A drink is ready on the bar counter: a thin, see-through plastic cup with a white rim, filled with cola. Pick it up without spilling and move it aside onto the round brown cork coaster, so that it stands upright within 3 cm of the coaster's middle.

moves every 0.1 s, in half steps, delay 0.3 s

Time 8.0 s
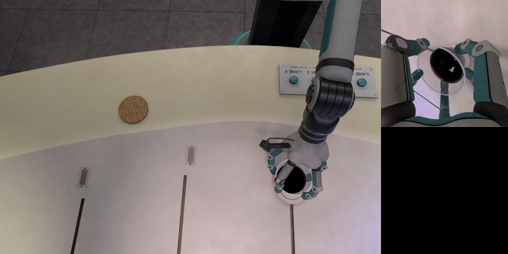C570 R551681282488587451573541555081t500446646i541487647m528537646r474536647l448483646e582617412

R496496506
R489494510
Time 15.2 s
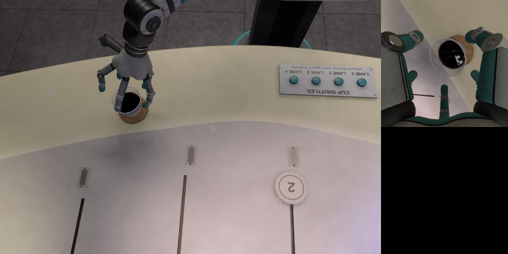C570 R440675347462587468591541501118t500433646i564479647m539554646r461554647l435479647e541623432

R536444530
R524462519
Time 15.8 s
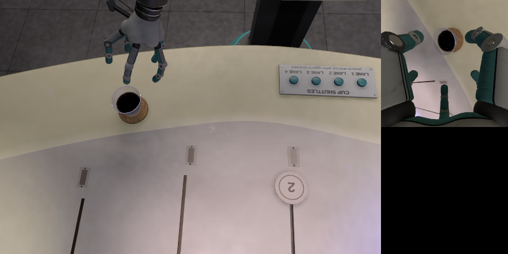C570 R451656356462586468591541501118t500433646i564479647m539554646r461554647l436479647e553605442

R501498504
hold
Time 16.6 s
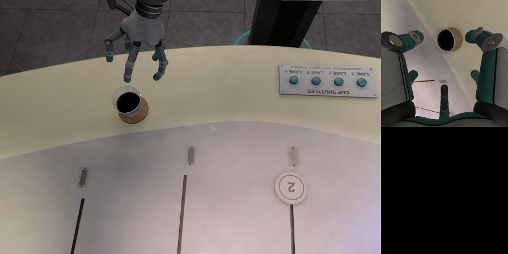C570 R452656356462587468591540501118t500433646i564479647m539554646r461554647l436479647e553604442

hold
hold
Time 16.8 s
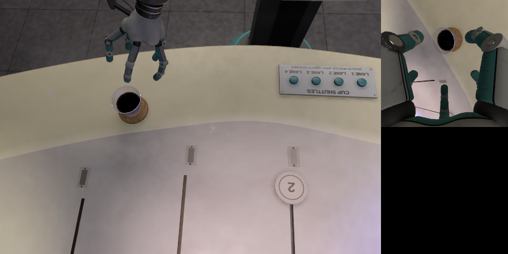C570 R452656356462587468591540501118t500433646i564479647m539554646r461554647l436479647e553604442

hold
hold
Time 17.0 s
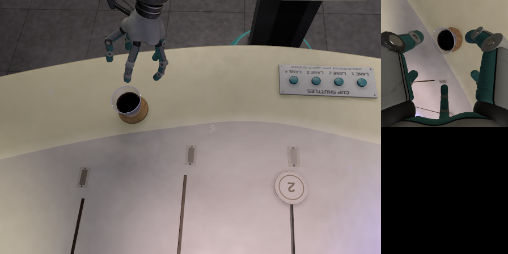C570 R452656356462587468591540501118t500433646i564479647m539554646r461554647l436479647e553604442

hold
hold
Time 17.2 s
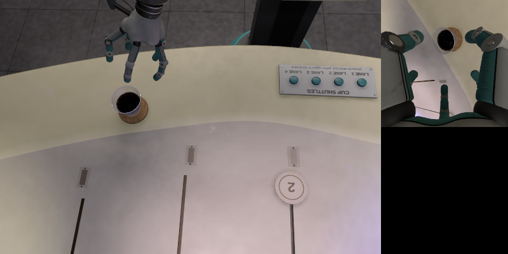C570 R452656356462587468591540501118t500433646i564479647m539554646r461554647l436479647e553604442

hold
hold
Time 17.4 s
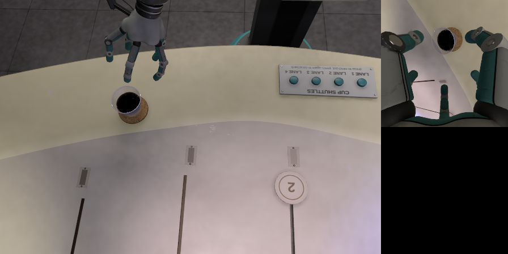C570 R452656356462587468591540501118t500433646i564479647m539554646r461554647l436479647e553604442

done
